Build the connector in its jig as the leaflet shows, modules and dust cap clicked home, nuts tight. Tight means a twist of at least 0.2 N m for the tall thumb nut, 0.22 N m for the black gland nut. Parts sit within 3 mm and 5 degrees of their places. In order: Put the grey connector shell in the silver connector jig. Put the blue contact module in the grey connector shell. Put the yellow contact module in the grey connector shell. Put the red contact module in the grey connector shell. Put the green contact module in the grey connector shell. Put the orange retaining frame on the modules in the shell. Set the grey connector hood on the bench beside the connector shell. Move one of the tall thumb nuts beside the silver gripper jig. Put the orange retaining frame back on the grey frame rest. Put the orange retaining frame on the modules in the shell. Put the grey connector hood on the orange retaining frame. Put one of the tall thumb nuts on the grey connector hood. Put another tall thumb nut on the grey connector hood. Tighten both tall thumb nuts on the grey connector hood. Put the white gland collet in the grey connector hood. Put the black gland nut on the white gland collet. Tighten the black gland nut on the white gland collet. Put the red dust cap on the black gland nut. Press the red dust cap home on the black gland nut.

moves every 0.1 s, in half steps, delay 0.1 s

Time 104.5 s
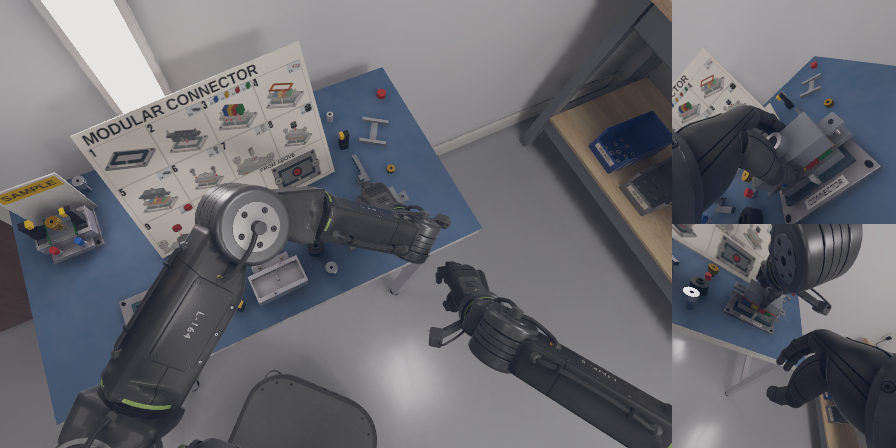C569 R554683287500600500496500600030t513518604i520561605m505560605r492534556l482533551e608617214 L525696333495599515541516410041t514488605i520434605m505434605r492464547l481465542e473618294

L496504499
L496500499
L496496499t499477495m500510498
L496494499
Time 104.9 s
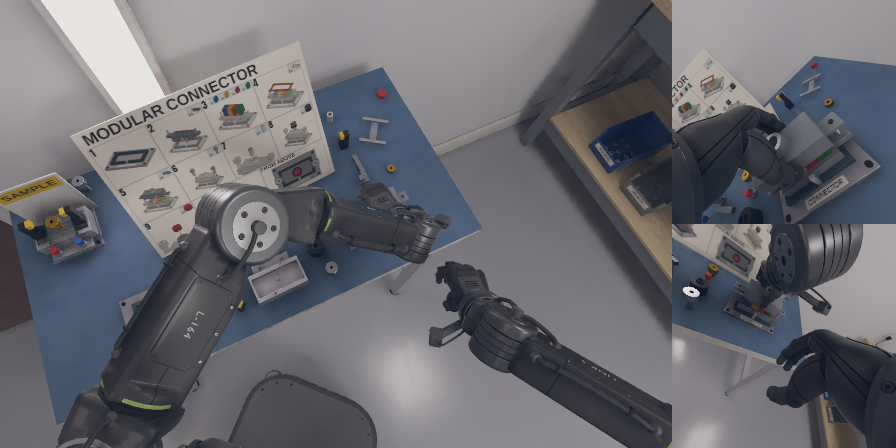C569 R554683287500600500496500600030t513518604i520561605m505560605r492534556l482533551e608617215 L525696333495599515541516410041t514488605i520434605m505434605r492464547l481465542e473618294

L496494501496500499500
R497498497 L495496503495500496500
hold
L496498501
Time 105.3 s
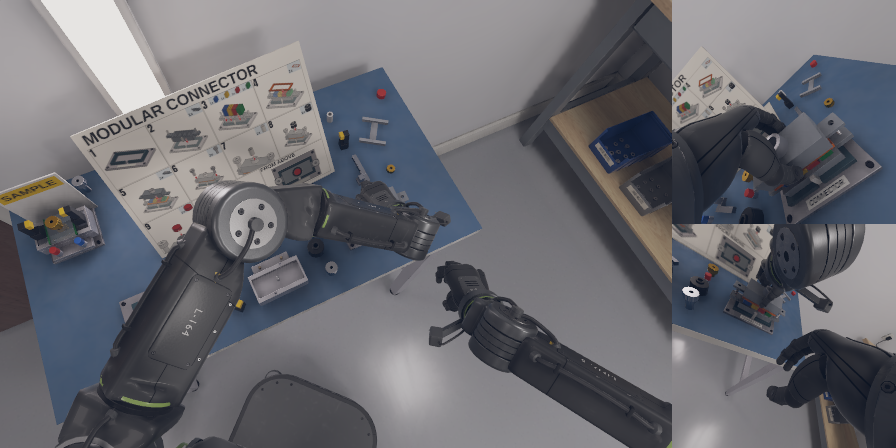C569 R554683287500600500496500600030t513518604i520561605m505560605r492534556l482533551e608617214 L525696334495599513541513410041t512487604i520434605m505434605r492464547l481465542e472617294

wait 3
Lt502477495
hold
hold
L498494499496500499500
L497492501494498500500
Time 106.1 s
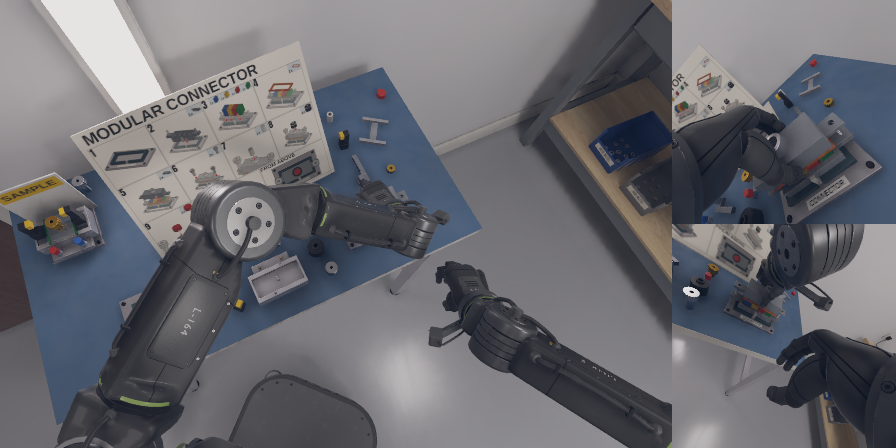C569 R554683287500600500496500600030t513518604i520561605m505560605r492534556l482533551e608617214 L525696334496599512541513410041t513487604i520434605m505434605r492464547l481465542e471617295

L497492501492498499500
hold
L498500499498498499500
L498504499
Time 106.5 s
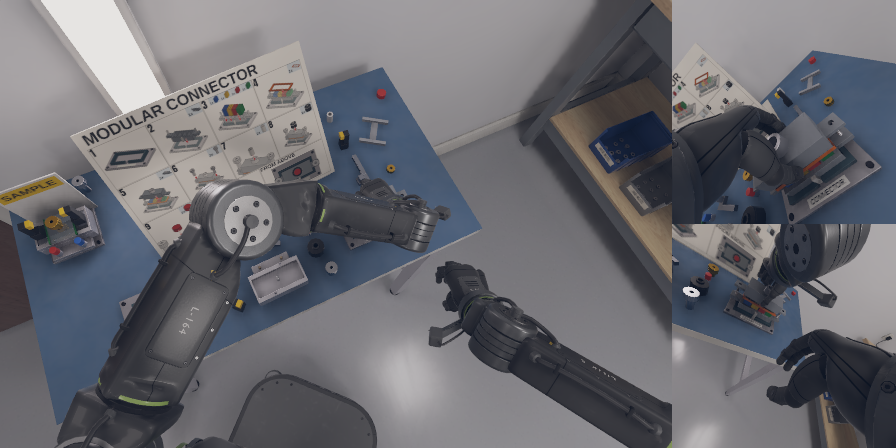C569 R554683287500600500496500600030t513518604i520561605m505560605r492534556l482533551e608617214 L525695334496600508542509410041t513487604i520434605m505434605r492464547l481465542e471617295

L496508499
L496508499
L496508499
L499506497
